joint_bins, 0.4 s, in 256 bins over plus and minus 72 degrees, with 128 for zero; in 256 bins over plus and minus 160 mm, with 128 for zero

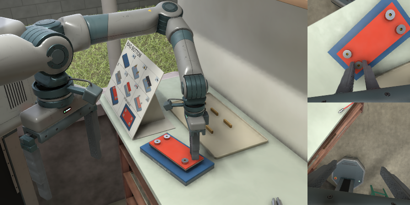R joints 119 30 -102 113 -66 84 -101, 513 -102 352, 0 0 -100, 0 -100 0, 128. L joints 93 64 -115 112 82 -68 -91, 523 397 59, 1 0 -100, -63 77 -1, 23. Torso joints 736. Camera 969 -434 809, -51 70 -50, 82 56 -5

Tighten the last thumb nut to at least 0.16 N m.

128 128 128 128 128 128 128 255 130 128 125 128 128 129 43 0 129
